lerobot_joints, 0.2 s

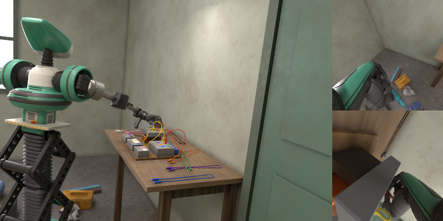R joints 72 27 -86 35 12 -99 20, 534 -511 130, -68 -71 -17, 73 -66 -18, 0, tips 17 35 106, 19 56 107, 6 46 62, -10 43 56, -22 42 51. L joints 117 100 -102 126 79 -63 49, 429 353 277, 8 -29 -95, -97 -25 0, 10, tips 18 -29 106, 18 -64 108, 6 -43 74, -10 -40 66, -21 -39 60. Torso joints 310. Base. Camera -1185 -1089 545, 94 30 -16, 31 -94 9
{"right_j1.pos": 71.5, "right_j2.pos": 26.5, "right_j3.pos": -86.5, "right_j4.pos": 34.7, "right_j5.pos": 12.4, "right_j6.pos": -98.9, "right_j7.pos": 20.3, "right_grip.pos": 0, "right_thumb_x.pos": 17.1, "right_thumb_y.pos": 35.3, "right_thumb_z.pos": 106.4, "right_index_x.pos": 18.6, "right_index_y.pos": 56.0, "right_index_z.pos": 107.5, "right_middle_x.pos": 6.4, "right_middle_y.pos": 45.6, "right_middle_z.pos": 62.3, "right_ring_x.pos": -10.0, "right_ring_y.pos": 43.0, "right_ring_z.pos": 55.8, "right_little_x.pos": -21.9, "right_little_y.pos": 42.2, "right_little_z.pos": 50.6, "left_j1.pos": 116.7, "left_j2.pos": 100.2, "left_j3.pos": -102.4, "left_j4.pos": 125.9, "left_j5.pos": 79.0, "left_j6.pos": -62.7, "left_j7.pos": 48.8, "left_grip.pos": 10, "left_thumb_x.pos": 17.6, "left_thumb_y.pos": -29.1, "left_thumb_z.pos": 106.4, "left_index_x.pos": 17.6, "left_index_y.pos": -64.4, "left_index_z.pos": 107.7, "left_middle_x.pos": 6.2, "left_middle_y.pos": -43.3, "left_middle_z.pos": 74.1, "left_ring_x.pos": -9.6, "left_ring_y.pos": -40.2, "left_ring_z.pos": 66.3, "left_little_x.pos": -21.4, "left_little_y.pos": -39.1, "left_little_z.pos": 60.0, "t1.pos": 309.5, "forward.pos": 0.0, "left.pos": 0.0, "turn_left.pos": 0.0}

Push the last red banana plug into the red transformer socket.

{"right_j1.pos": 71.5, "right_j2.pos": 26.5, "right_j3.pos": -86.5, "right_j4.pos": 34.7, "right_j5.pos": 12.6, "right_j6.pos": -98.9, "right_j7.pos": 20.0, "right_grip.pos": 0, "right_thumb_x.pos": 17.1, "right_thumb_y.pos": 34.3, "right_thumb_z.pos": 106.4, "right_index_x.pos": 18.6, "right_index_y.pos": 57.0, "right_index_z.pos": 107.5, "right_middle_x.pos": 6.4, "right_middle_y.pos": 45.6, "right_middle_z.pos": 62.4, "right_ring_x.pos": -10.1, "right_ring_y.pos": 42.9, "right_ring_z.pos": 55.6, "right_little_x.pos": -21.6, "right_little_y.pos": 42.4, "right_little_z.pos": 50.4, "left_j1.pos": 116.7, "left_j2.pos": 100.0, "left_j3.pos": -102.3, "left_j4.pos": 125.8, "left_j5.pos": 79.1, "left_j6.pos": -62.8, "left_j7.pos": 48.9, "left_grip.pos": 10, "left_thumb_x.pos": 17.8, "left_thumb_y.pos": -29.1, "left_thumb_z.pos": 106.7, "left_index_x.pos": 17.6, "left_index_y.pos": -64.5, "left_index_z.pos": 107.7, "left_middle_x.pos": 6.1, "left_middle_y.pos": -43.5, "left_middle_z.pos": 73.6, "left_ring_x.pos": -9.7, "left_ring_y.pos": -39.9, "left_ring_z.pos": 65.6, "left_little_x.pos": -21.8, "left_little_y.pos": -39.1, "left_little_z.pos": 59.5, "t1.pos": 309.4, "forward.pos": 0.1, "left.pos": 0.3, "turn_left.pos": 0.0}
